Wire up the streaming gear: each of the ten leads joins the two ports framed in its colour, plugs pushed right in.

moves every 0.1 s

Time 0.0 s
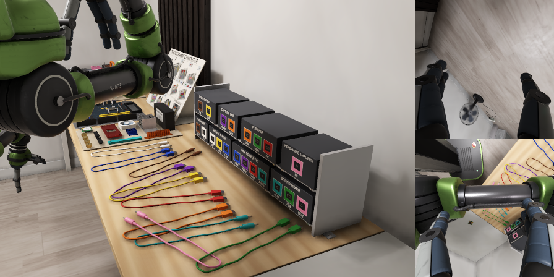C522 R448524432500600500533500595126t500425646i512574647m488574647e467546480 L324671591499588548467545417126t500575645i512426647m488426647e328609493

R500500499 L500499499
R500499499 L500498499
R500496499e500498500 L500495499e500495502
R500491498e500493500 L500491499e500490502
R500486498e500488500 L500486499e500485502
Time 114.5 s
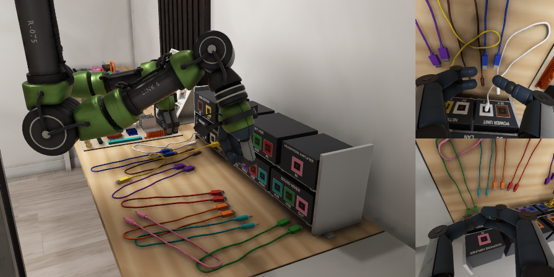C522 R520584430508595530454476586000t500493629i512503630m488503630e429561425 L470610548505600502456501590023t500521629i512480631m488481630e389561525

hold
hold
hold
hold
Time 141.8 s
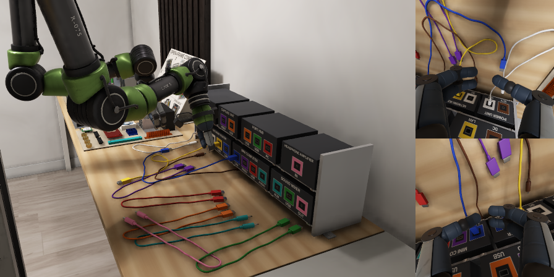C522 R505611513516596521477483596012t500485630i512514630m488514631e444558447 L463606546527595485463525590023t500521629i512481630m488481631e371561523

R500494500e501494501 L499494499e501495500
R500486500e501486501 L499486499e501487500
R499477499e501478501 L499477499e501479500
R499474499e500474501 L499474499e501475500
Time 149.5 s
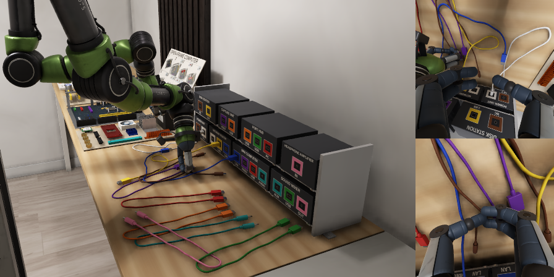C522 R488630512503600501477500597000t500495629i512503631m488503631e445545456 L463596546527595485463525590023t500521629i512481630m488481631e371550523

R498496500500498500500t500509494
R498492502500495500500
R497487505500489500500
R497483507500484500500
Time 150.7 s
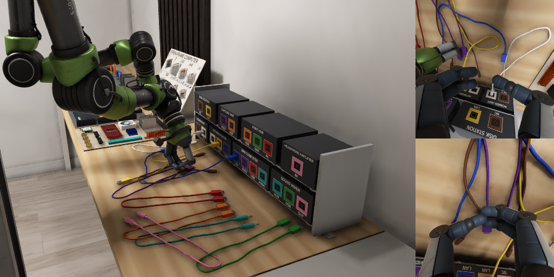C522 R483628512502600503427500569000t500495629i512503631m488503631e438549445 L463596546527595485463525590023t500521629i512481630m488481631e371551523

R498505495500495500500
hold
hold
R499500499
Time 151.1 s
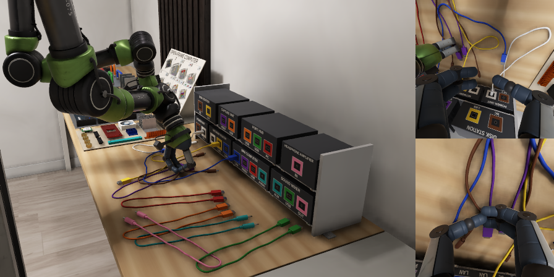C522 R483629511502600503424500565000t500495629i512503631m488503631e437549444 L463596546527595485463525590023t500521629i512481630m488481631e371551523

hold
hold
hold
hold
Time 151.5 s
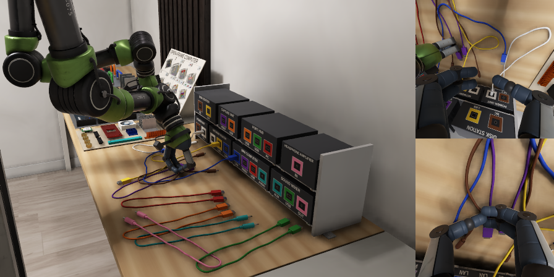C522 R482629511502600503424500565000t500495629i512503631m488503631e437549444 L463596546527595485463525590023t500521629i512481630m488481631e371551523

hold
R499498500
hold
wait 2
R500499499m500492495
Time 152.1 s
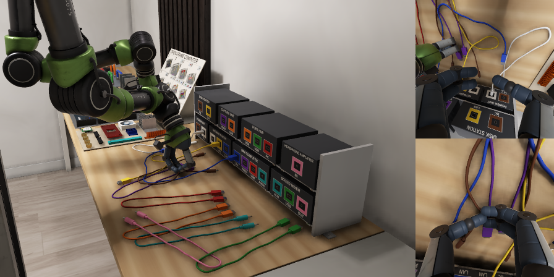C522 R482629511502600503424500565000t500495629i512503631m488503631e437549444 L463596546527595485463525590023t500521629i512481630m488481631e371551523

R500497499t500504496i500497497m500497497
R500488499t500495499i500506499m500506499
R500476498500501500500t500497501i500504500m500505500
R504463494500504500500t500488502i500513501m500513501
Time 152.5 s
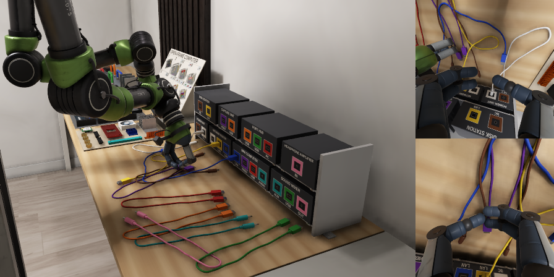C522 R483626511502600503425500566000t500492628i512506630m488506630e437549443 L463596546527595485463525590023t500521629i512481630m488481631e371551523

R511456487500509500500t500488502i500513501m500513501
R524464474500514500500t500490500m500510500
R537476462500518500500i500505500
R545488454500521499500
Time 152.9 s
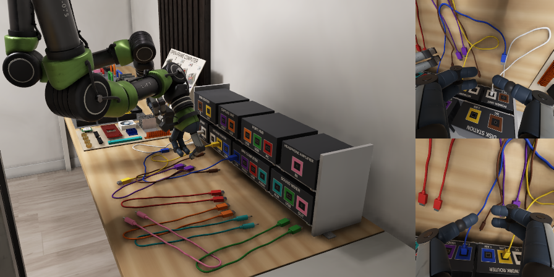C522 R490613504502600503434499576020t500481630i512518631m488518631e437550439 L463596546527595485463525590023t500521629i512481630m488481631e371551523

R548493451500522499500
R548496450500523499500
R548497450500524499500
R548497450500523499500
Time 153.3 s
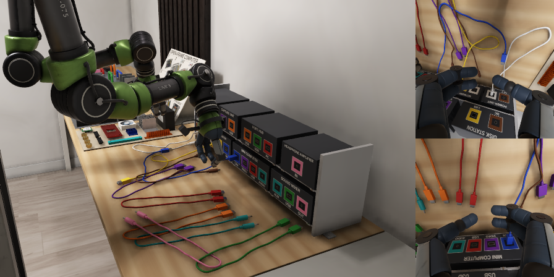C522 R509611485504600503460499592021t500480629i512518631m488518631e440550437 L463596546527595485463525590023t500521629i512481630m488481631e371551523

R548497451500522499500
R545497454499519499500
R540497459499515499500
R532497466499511499500
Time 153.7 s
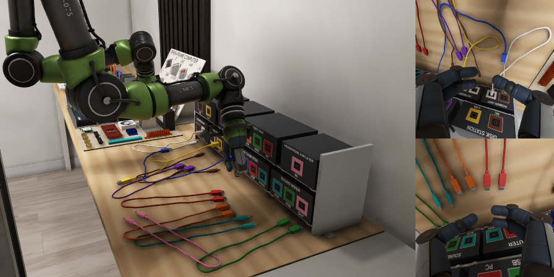C522 R524611470504600502481499598021t500480629i512518631m488518631e446549437 L463596546527595485463525590023t500521629i512481630m488481631e371551523

R525498474500507499500
R514498484500504499500
R506499493
hold
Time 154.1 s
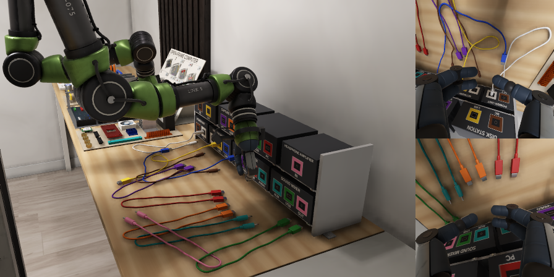C522 R529610464505600502486499599021t500480629i512518631m488518631e449548437 L463596546527595485463525590023t500521629i512481630m488481631e371551523

hold
hold
hold
hold
B500507500
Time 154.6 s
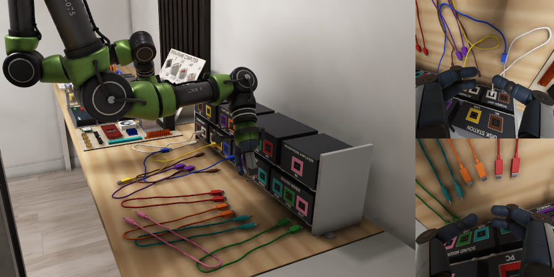C522 R529610464505600501486499599021t500480629i512518631m488518631e450548437 L463596546527595485463525590023t500521629i512481630m488481631e371551523

B500519500
L498500501500500500500 B500533500
B500545500
B500554499
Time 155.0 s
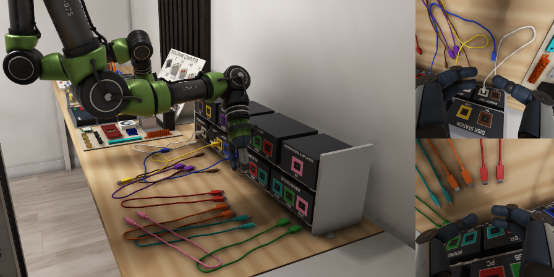C522 R524611475505600502486499599021t500480629i512518631m488518631e444548448 L458596557526595485463524590023t500521629i512481630m488481631e365550534

B500559499
B500560500
B499558500
B499553499
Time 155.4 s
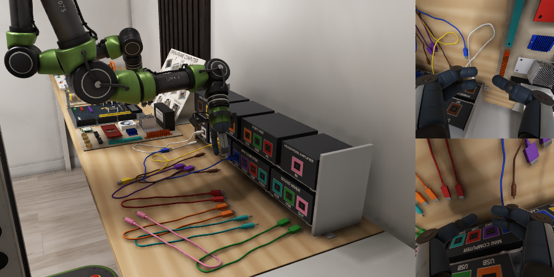C522 R514610497505600501486500599021t500480629i512518631m488518631e433548471 L448596578526595485463525590023t500521629i512481630m488481631e354551557

L500499498 B500546499
B500535500
B500523500
hold
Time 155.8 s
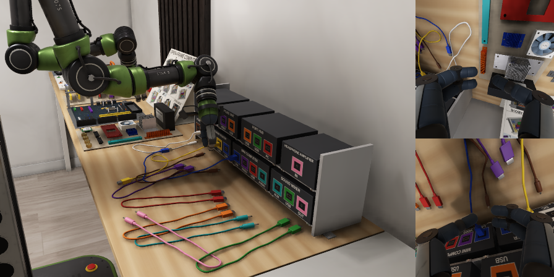C522 R505610514506600501486500599021t500480629i512518631m488518631e426548486 L440596596527595484463525590023t500521629i512481630m488481631e348551572

R501500496
hold
hold
hold
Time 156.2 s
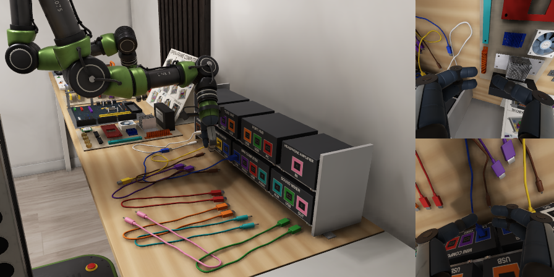C522 R506611512505600502486499599021t500480629i512518631m488518631e426548486 L441596594526595485463524590023t500521629i512481630m488481631e348551572

hold
hold
hold
hold
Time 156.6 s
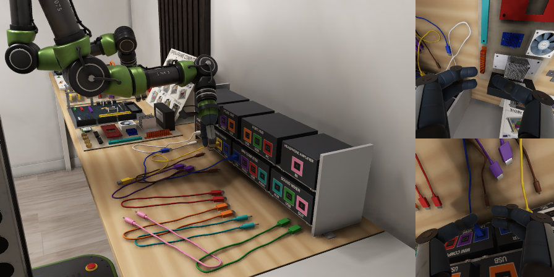C522 R506610513505600501486500599021t500480629i512518631m488518631e426548486 L440596595526595485463525590023t500521629i512481630m488481631e348551572

hold
hold
hold
hold
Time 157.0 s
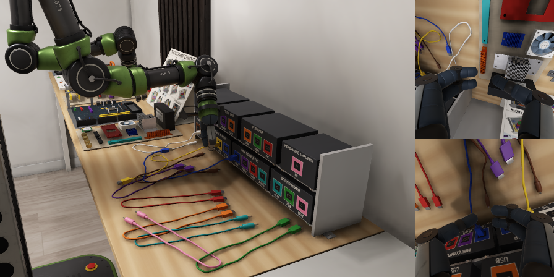C522 R506610513505600501486499599021t500480629i512518631m488518631e426548486 L440596595526595485463524590023t500521629i512481630m488481631e348551572

hold
hold
R500504501500499500500
R501510502500498500500
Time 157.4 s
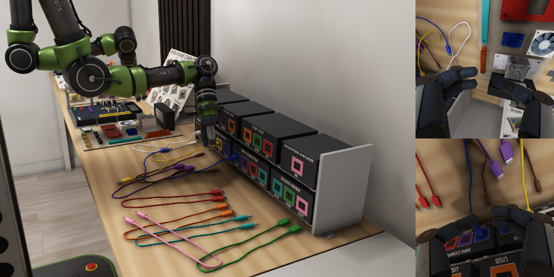C522 R506610513505600501486499599021t500480629i512518631m488518631e426548486 L440596595526595485463524590023t500521629i512481630m488481631e348551572

R502518504500497500500
R502524505500495500500
R502529504500494500500
R501531502500493499500
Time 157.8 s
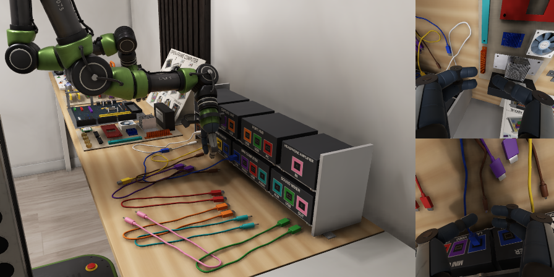C522 R507618515505600501481500598021t500480629i512518631m488518631e428548487 L440596595526595485463524590023t500521629i512481630m488481631e348551572

R500531501500495499500
R499529500500496500500
R499525500
R499520499
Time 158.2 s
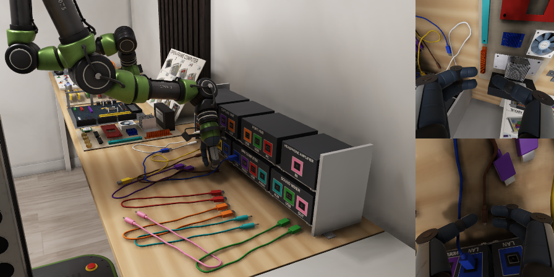C522 R507629515505600501476500597021t500480629i512518631m488518631e430547488 L440596595526595485463524590023t500521629i512481630m488481631e348551572

R499514499
R500508500
R500504500t500500501
hold
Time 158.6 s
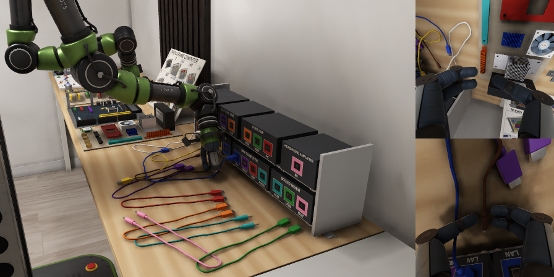C522 R507632515505600501476500597021t500481628i512518630m488518631e431547489 L440596595526595485463524590023t500521629i512481630m488481631e348550572

hold
hold
R499501500i500501500
R498499499t500499502
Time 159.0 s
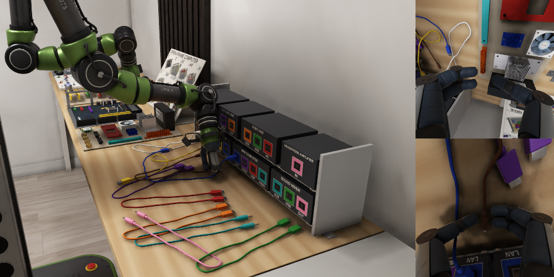C522 R507632515505600501476500597020t500481628i512518630m488518631e431547489 L440596595526595485463524590023t500521629i512481630m488481631e348551572

R500498499
R502499500t500499502
R502501500
R501503500
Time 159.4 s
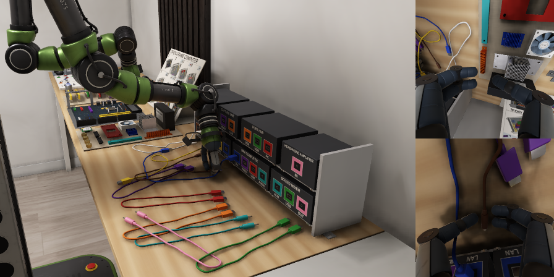C522 R508631515505600501476500597021t500481630i512519630m488518631e431547489 L440596595526595485463524590023t500521629i512481630m488481631e348551572

hold
hold
Rt500498502
hold
Rt500497502
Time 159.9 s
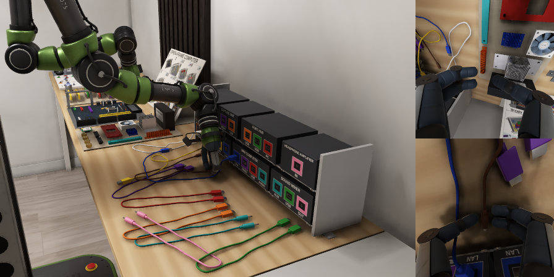C522 R508632515505600501476500597020t500482629i512519630m488518631e431546489 L440596595526595485463524590023t500521629i512481630m488481631e348551572

hold
Rt500504501i500495500m500495500
R500502500
R499501500t500505500i500495500m500495500
Rt500505500i500495500m500495500
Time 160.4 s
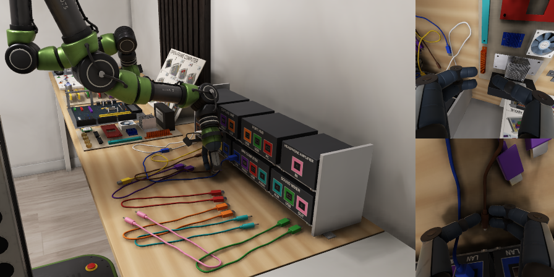C522 R508632515505600501476500597012t500485629i512515631m488514631e431546489 L440596595526595485463524590023t500521629i512481630m488481631e348551572

Rt500504500i500495500m500495500
Rt500504501i500495500m500495500
Rt500500501i500499500m500499500
Rt500505498i500496498m500496498
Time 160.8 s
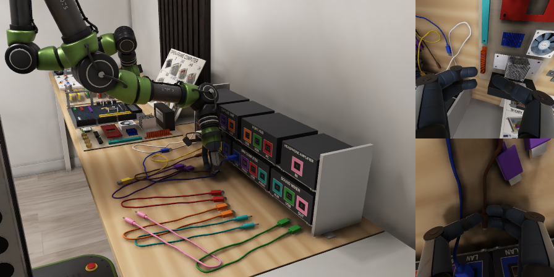C522 R508631515505600501476500597007t500488630i512511631m488511632e431547489 L440596595526595485463524590023t500521629i512481630m488481631e348551572

Rt500510494i500492496m500492495
Rt500513492i500490495m500489494
Ri500491495
Rt500510493
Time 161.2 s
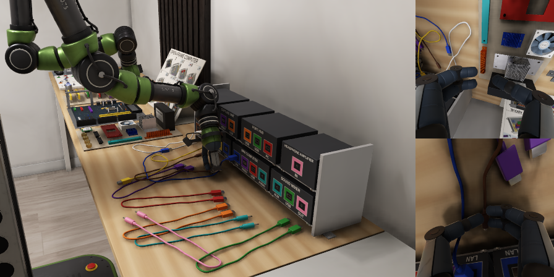C522 R508632515505600501476500597003t500490628i512510631m488511631e431547489 L440596595526595485463524590023t500521629i512481630m488481631e348551572

Rt500509494
Rt500507496i500493496m500492495
Rt500504499i500495498m500494497
Rt500501500i500497499m500496498
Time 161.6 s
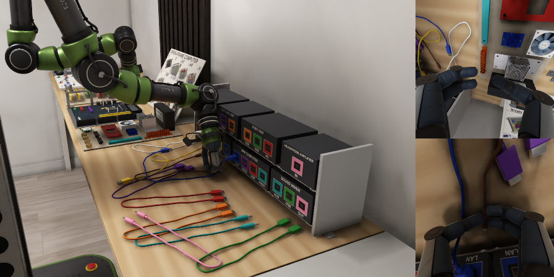C522 R508632515505600501476500597004t500490628i512511631m488511631e431547489 L440596595526595485463524590023t500521629i512481630m488481631e348551572

R499499499
R498494499
R498486499t500504499i500497498
R495473501t500503499
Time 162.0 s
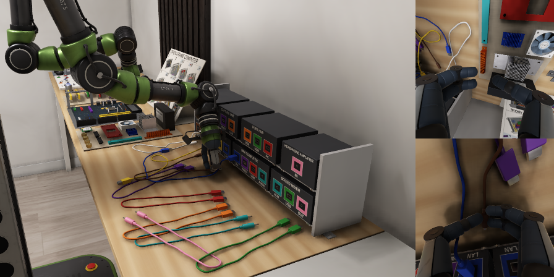C522 R508630515505600501476500597005t500489629i512510631m488511631e430547489 L440596595526595485463524590023t500521629i512481630m488481631e348551572

R491460504501499499500
R484449508501497499500
R478444513501495499500
R472448524502494500500t500502499i500498500m500498499
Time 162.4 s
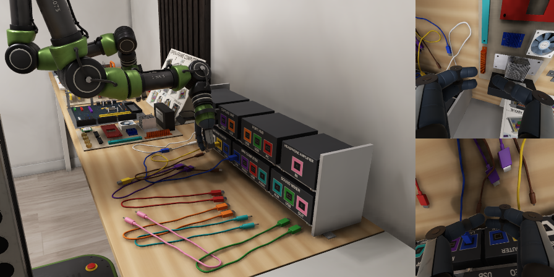C522 R502612518506600503472499596000t500491628i512508629m488507629e424549486 L440596595526595485463524590023t500521629i512481630m488481631e348551572

R469458534502494500500t500501502i500498501m500498501
R477475529t500503502i500497501m500497501
R487488517t500501502i500499501m500500501
Rt500504497i500497498m500497498
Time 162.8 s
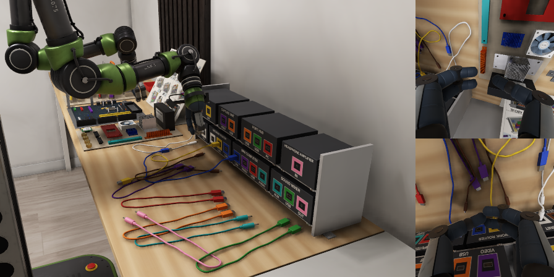C522 R495604527506600504468498595000t500493629i512506630m488506630e420549486 L440596595526595485463525590023t500521629i512481630m488481631e348551572

Rt500508494i500493496m500493496
Rt500511492i500491495m500491495
R501500498500501500500t500508494i500493496m500493496
R505503494500503499500t500500498i500500499m500500499
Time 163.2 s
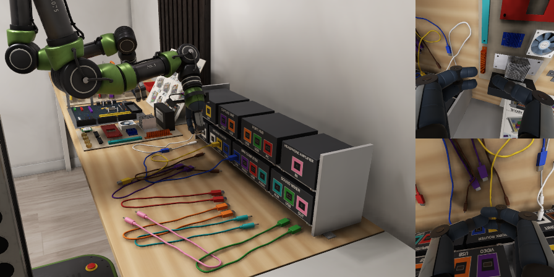C522 R496604527506600504469498595000t500497626i512503628m488503628e420549486 L440596595526595485463524590023t500521629i512481630m488481631e348551572

R511506489500507499500t500489502i500510502m500510502
R518510484499513498500t500484503i500516502m500516502
R523512480499518498500
R525512479499520498500
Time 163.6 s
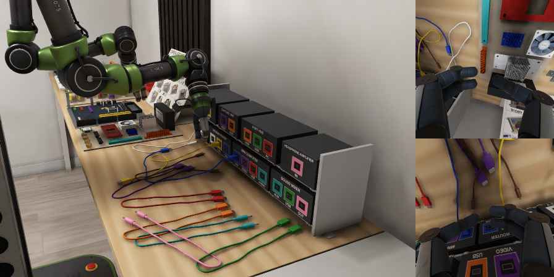C522 R501607522508600503481499598015t500484629i512515630m488515630e423549487 L440596595526595485463524590023t500521629i512481630m488481631e348551572

R523512479499519498500
R519510483499515498500
R514508487499510498500
R508504492500506499500
